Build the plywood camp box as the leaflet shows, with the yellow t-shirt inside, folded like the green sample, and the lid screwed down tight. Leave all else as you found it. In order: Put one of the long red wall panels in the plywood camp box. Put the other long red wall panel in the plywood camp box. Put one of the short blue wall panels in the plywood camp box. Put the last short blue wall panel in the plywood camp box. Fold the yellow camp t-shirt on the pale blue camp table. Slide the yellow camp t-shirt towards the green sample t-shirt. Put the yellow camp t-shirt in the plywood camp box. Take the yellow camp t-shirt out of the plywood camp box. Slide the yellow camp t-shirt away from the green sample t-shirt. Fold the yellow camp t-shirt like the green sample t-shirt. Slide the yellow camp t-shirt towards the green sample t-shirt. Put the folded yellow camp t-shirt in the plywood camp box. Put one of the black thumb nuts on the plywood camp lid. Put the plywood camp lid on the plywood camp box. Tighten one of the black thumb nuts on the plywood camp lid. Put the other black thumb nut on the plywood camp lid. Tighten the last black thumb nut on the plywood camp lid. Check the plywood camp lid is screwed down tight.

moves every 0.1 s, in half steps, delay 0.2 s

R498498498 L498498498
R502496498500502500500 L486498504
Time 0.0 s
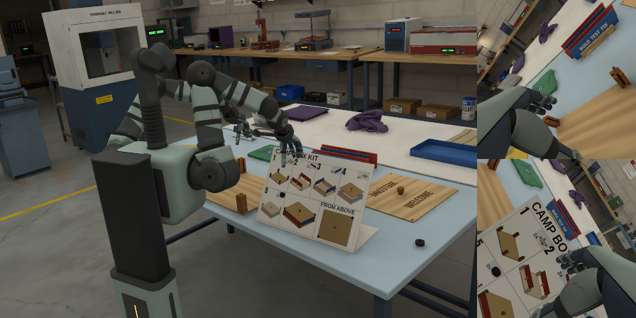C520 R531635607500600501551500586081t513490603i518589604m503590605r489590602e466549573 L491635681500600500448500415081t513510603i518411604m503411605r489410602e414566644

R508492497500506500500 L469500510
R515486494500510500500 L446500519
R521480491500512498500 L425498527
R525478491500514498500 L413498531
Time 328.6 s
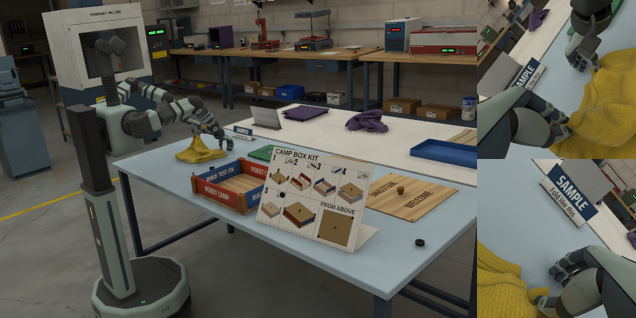C520 R460700842492599508570500572032t513517604i518561605m504562606r490562602e433612763 L421678855503599490407499464000t512468605i520459605m502459605r490462602e335596861

R500500496m500500499
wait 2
R504502500
R508504501
R512504503t499501500
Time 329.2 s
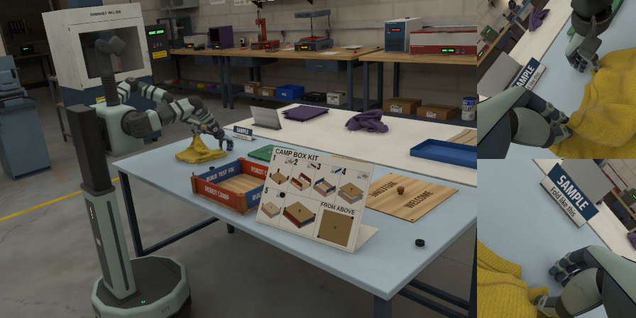C520 R460700842492599507570500572032t513517604i518561605m504562605r490562602e433613763 L421678855503599490407500464000t512468605i520459605m502459605r490462602e335596861

R517504506
R519504510
R519504510500502500500t499502500
R517504508
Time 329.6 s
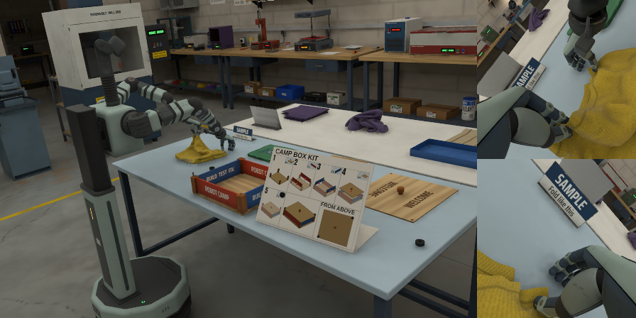C520 R463700843492599507570500572033t513516605i518561605m504562605r490562602e432614764 L421678855503599490407500464000t512468605i520459605m502459605r490462602e335596861

R517504508500500500500t499503500
R515504506
R510504503
R506504499t499503499
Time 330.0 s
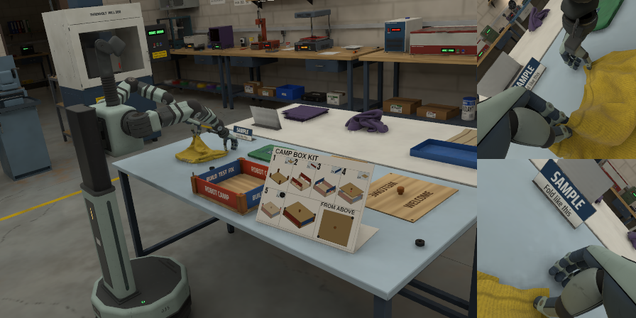C520 R467700846492599507570501571033t513516605i518561605m504562605r490562602e430618767 L421678855503599490407500464000t512468605i520459605m502459605r490462602e335596861

Rt499503499
hold
Rm500500501
Rt499502500
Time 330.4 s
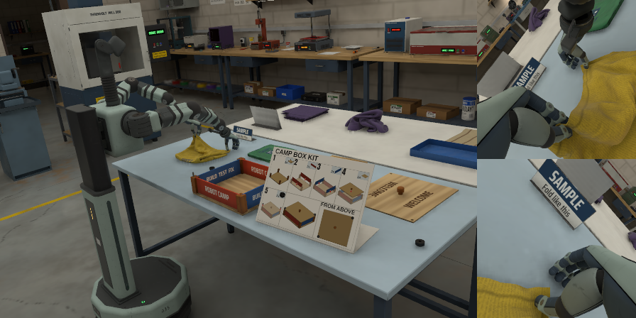C520 R469700847492599507570500571031t512518604i518561605m504562605r490562602e429619768 L421678855503599490407500464000t512468605i520459605m502459605r490462602e335596861

hold
R498498496
R498490496t500501501
R497480494t500500501
R493472493502500498500t500498500
R486476486t501498500
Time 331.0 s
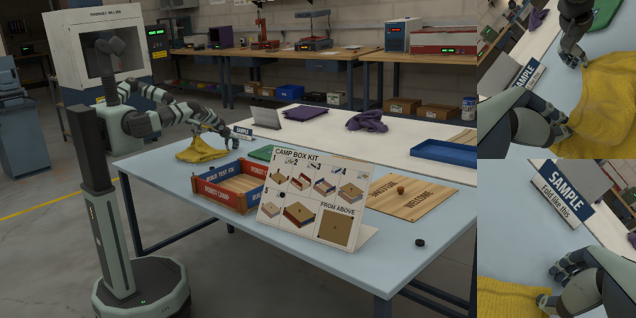C520 R469699847492599507570500571030t512519604i518561605m504562606r490562602e429619768 L421678855503599490407499464000t512468605i520459605m502459605r490462602e335596861

R480486480
R479496478
R480506480
R486516486
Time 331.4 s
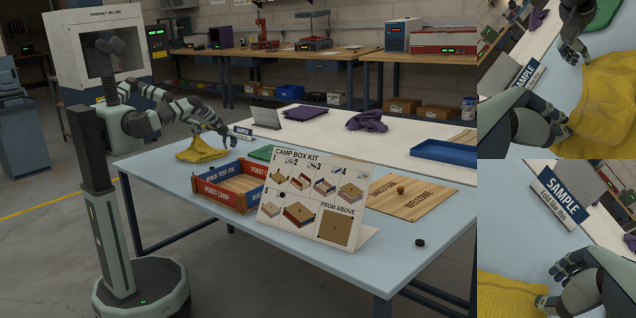C520 R466695844493599508570499571031t513518605i518561605m504562606r490562602e432612764 L421678855503599490407500464000t512468605i520459605m502459605r490462602e335596861

R493524493
R496524497e500526500
R498516496
R498508496
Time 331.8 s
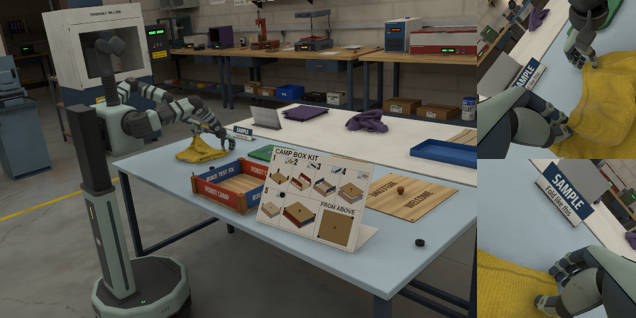C520 R463699842493599508570499571031t513518605i518561605m504562606r490562602e433612763 L421678855503599490407500464000t512468605i520459605m502459605r490462602e335596861

hold
R498508496
hold
Rt500502500i500499500m500499500r500498500
R497508494t500505500i500496500m500495500r500495500
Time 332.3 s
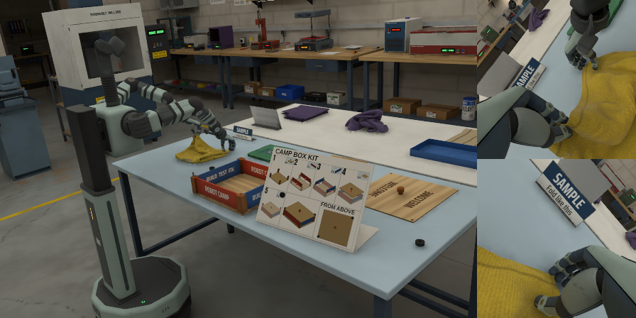C520 R463700842493599508570499571031t513517605i518561605m504561605r490562602e433614763 L421678855503599490407500464000t512468605i520459605m502459605r490462602e335596861

Rr500495500
R495508495t500505500i500496500m500496500r500495500
Rt500505500i500496500m500496500r500495500
R497508494t500505500i500496500m500496500r500495500
R497508494t500505500i500496500m500496500r500495500
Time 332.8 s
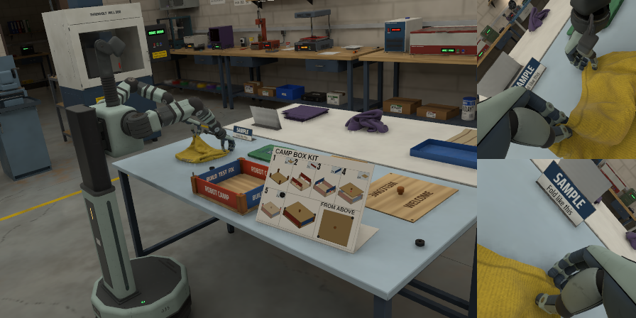C520 R463700842493599508570499571024t513520605i518557605m504556605r490557602e434614763 L421678855503599490407500464000t512468605i520459605m502459605r490462602e335596861

R497508494t500505499i500496500m500496500r500495500
Rt500506499i500495500m500496500r500495500
R497508494i500495500m500496501r500494500
Rt500504500i500495500m500496501r500494500
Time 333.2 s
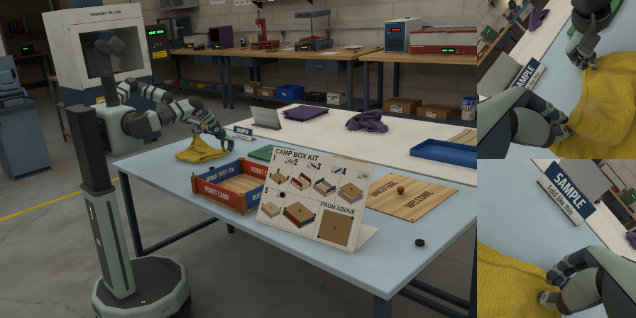C520 R462700841493599508570499571016t513524605i518553605m504552605r490551602e434614762 L421678855503599490407500464000t512468605i520459605m502459605r490462602e335596861

Rt500503500i500495500m500496500r500494500
R497508492t500504500i500495500m500496500r500494500
Rt500504500i500494499m500496500r500494500
Rt499504500i500494499m500496501
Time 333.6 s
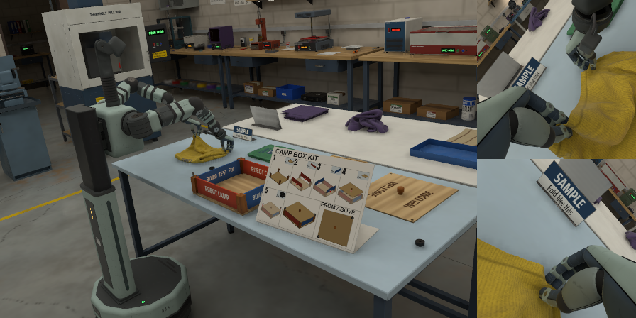C520 R462700841493599508570499571006t513528604i518547606m504546605r489544603e434613762 L421678855503599490407500464000t512468605i520459605m502459605r490462602e335596861

Rt499505500i500494499m500496501
Rt499505500m500496501
R498508496t500503499i500498499m499500500
Rt500512496i499493497m500497498
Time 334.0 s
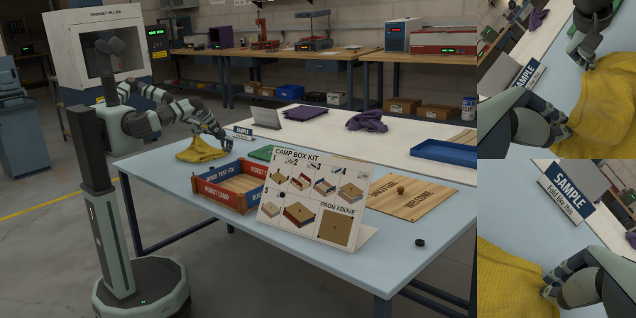C520 R462700841493599508570499571000t513530605i518543606m504541605r489538603e434613762 L421678855503599490407500464000t512468605i520459605m502459605r490462602e335596861

Rt502520492i498489495m500495497
Rt503525490i498486494m501493497
hold
R499508494
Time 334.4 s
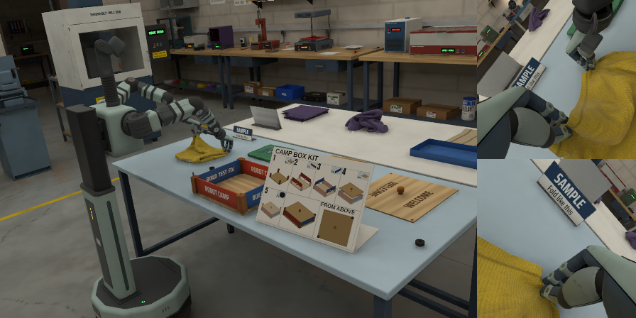C520 R462700841493599508570499571000t512531605i518541605m503540605r489538603e434613762 L421678855503599490407500464000t512468605i520459605m502459605r490462602e335596861

hold
hold
hold
R497498494498496500500 L500498498500498500500
R497486492498492500500 L500496498500494500500
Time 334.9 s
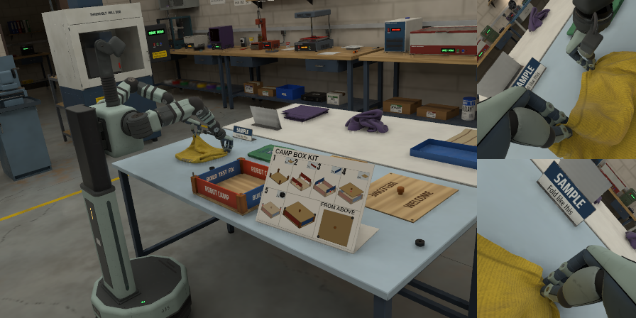C520 R462700841493599508570499571000t513531605i517541605m505540605r489538603e434613762 L421678855503599490407500464000t512468605i520459605m502459605r490462602e335596861

R497470490500490500500 L498492498500488498500
R495456489500488500500 L496490497500486498500
R492450487500486500500 L495488495500486498500
R490452483500488502500 L495488495502488500500
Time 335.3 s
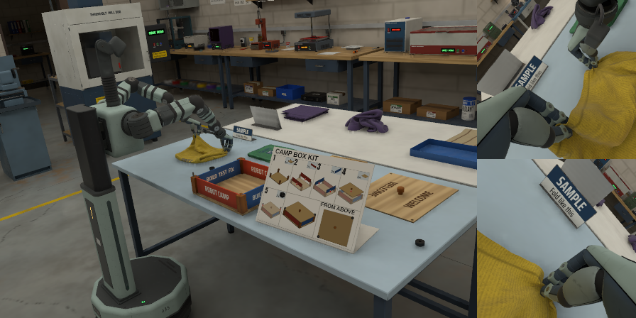C520 R462697840492599507567500574000t513532605i517541605m505540606r489538603e435610760 L421677855504599490408500460000t512468605i520459605m502459605r490462602e335596861

R487456479 L494488497
R483458478500498500500 L494486497500498500500
R481460476 L493484495
R481460474 L491482495
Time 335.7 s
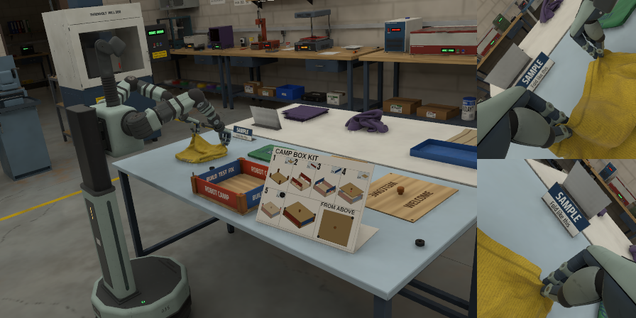C520 R460687837491599506561500579000t513532605i517541605m505540606r489538603e437601755 L420675855505599491412500453000t512468605i520460605m502459606r490462602e335594860

R481462472 L491484495
R479462472 L491486495
R476466471 L491484493e494500503
R474470471e505478473 L489484493
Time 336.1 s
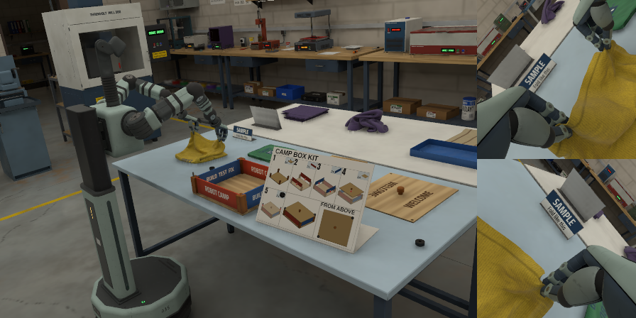C520 R456679832491599506561500580000t513532605i517541605m505540606r489538603e437593749 L419672854506599491412500453000t512468605i520460605m502459606r490462602e333592860

R474472469 L487486493
R474474467 L489484493
R472474467500498500500 L489484493
R472474469 L489484493
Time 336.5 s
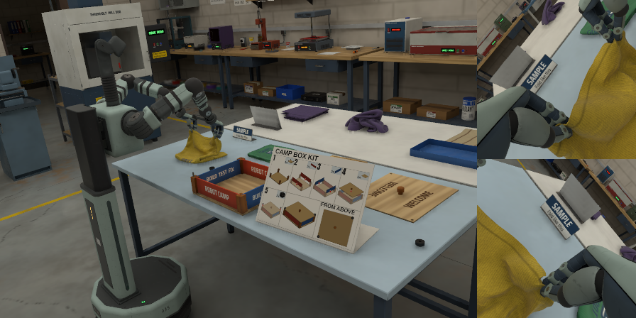C520 R451672826491599506561500579000t513532605i517541605m505540606r489538603e438587743 L416669853506599491412500453000t512468605i520460605m502459606r490462602e331590861

R477480475 L489488493
R483486480 L491492495
R491492489
hold
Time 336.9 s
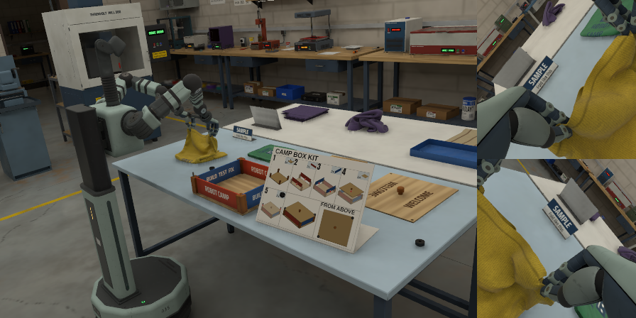C520 R445667819491599506560500580000t513532605i517541605m505540606r489538603e437582737 L414666852506599491412500453000t512468605i520460605m502459606r490462602e329588861

hold
hold
hold
hold
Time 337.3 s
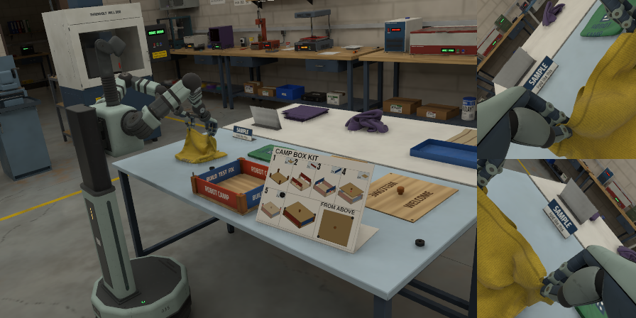C520 R444667818491599506560500580000t513532605i517541605m505540606r489538603e437581736 L414666852505599491412500453000t512468605i520460605m502459606r490462602e329588861

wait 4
R500496498 L498496500
R502492496 L496492502
R505486493500502498500 L495488507500498500500
R507484491 L493488509
